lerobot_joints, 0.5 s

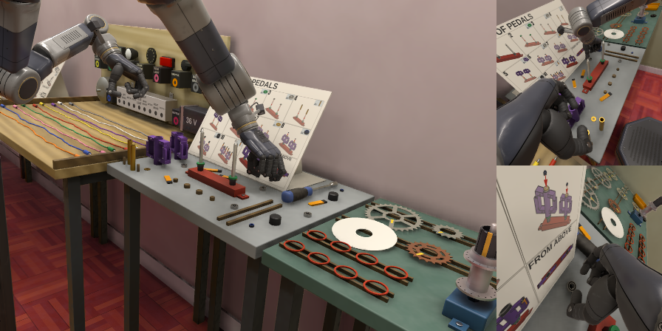R joints -8 47 -53 38 6 -95 124, 545 -108 26, 0 0 -100, 15 -99 0, 16, tips 17 25 106, 17 69 107, 7 43 74, -10 40 66, -21 39 59. L joints 76 26 -49 95 69 -109 -36, 364 266 188, -31 -35 -88, -74 67 0, 18, tips 17 -24 106, 17 -70 108, 6 -43 75, -10 -40 66, -21 -39 60. Torso joints 691. Base. Camera -260 -757 390, 72 63 -30, 68 -73 9
{"right_j1.pos": -8.4, "right_j2.pos": 47.0, "right_j3.pos": -53.1, "right_j4.pos": 38.3, "right_j5.pos": 6.1, "right_j6.pos": -94.9, "right_j7.pos": 123.9, "right_grip.pos": 17, "right_thumb_x.pos": 16.7, "right_thumb_y.pos": 25.2, "right_thumb_z.pos": 106.3, "right_index_x.pos": 17.2, "right_index_y.pos": 68.9, "right_index_z.pos": 107.4, "right_middle_x.pos": 6.6, "right_middle_y.pos": 43.3, "right_middle_z.pos": 73.7, "right_ring_x.pos": -9.8, "right_ring_y.pos": 39.9, "right_ring_z.pos": 65.8, "right_little_x.pos": -21.0, "right_little_y.pos": 38.7, "right_little_z.pos": 59.2, "left_j1.pos": 75.8, "left_j2.pos": 26.2, "left_j3.pos": -49.4, "left_j4.pos": 95.4, "left_j5.pos": 69.5, "left_j6.pos": -108.6, "left_j7.pos": -36.3, "left_grip.pos": 18, "left_thumb_x.pos": 16.8, "left_thumb_y.pos": -23.9, "left_thumb_z.pos": 106.4, "left_index_x.pos": 16.9, "left_index_y.pos": -69.7, "left_index_z.pos": 107.9, "left_middle_x.pos": 6.2, "left_middle_y.pos": -43.4, "left_middle_z.pos": 74.5, "left_ring_x.pos": -9.9, "left_ring_y.pos": -40.5, "left_ring_z.pos": 66.2, "left_little_x.pos": -21.2, "left_little_y.pos": -39.0, "left_little_z.pos": 59.7, "t1.pos": 690.7, "forward.pos": 0.0, "left.pos": 0.0, "turn_left.pos": 0.0}

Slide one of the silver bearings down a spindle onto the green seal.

{"right_j1.pos": -11.0, "right_j2.pos": 47.0, "right_j3.pos": -52.3, "right_j4.pos": 31.8, "right_j5.pos": 6.3, "right_j6.pos": -89.8, "right_j7.pos": 124.9, "right_grip.pos": 17, "right_thumb_x.pos": 16.9, "right_thumb_y.pos": 24.9, "right_thumb_z.pos": 105.8, "right_index_x.pos": 17.1, "right_index_y.pos": 68.3, "right_index_z.pos": 107.5, "right_middle_x.pos": 6.6, "right_middle_y.pos": 43.3, "right_middle_z.pos": 73.8, "right_ring_x.pos": -9.9, "right_ring_y.pos": 39.9, "right_ring_z.pos": 65.5, "right_little_x.pos": -20.7, "right_little_y.pos": 38.7, "right_little_z.pos": 59.2, "left_j1.pos": 75.8, "left_j2.pos": 26.2, "left_j3.pos": -49.4, "left_j4.pos": 95.4, "left_j5.pos": 69.5, "left_j6.pos": -108.6, "left_j7.pos": -36.3, "left_grip.pos": 19, "left_thumb_x.pos": 16.7, "left_thumb_y.pos": -23.7, "left_thumb_z.pos": 106.5, "left_index_x.pos": 16.7, "left_index_y.pos": -69.8, "left_index_z.pos": 108.0, "left_middle_x.pos": 6.2, "left_middle_y.pos": -43.4, "left_middle_z.pos": 74.6, "left_ring_x.pos": -10.0, "left_ring_y.pos": -40.6, "left_ring_z.pos": 66.5, "left_little_x.pos": -20.9, "left_little_y.pos": -39.0, "left_little_z.pos": 59.8, "t1.pos": 690.8, "forward.pos": 0.0, "left.pos": 0.1, "turn_left.pos": 0.0}
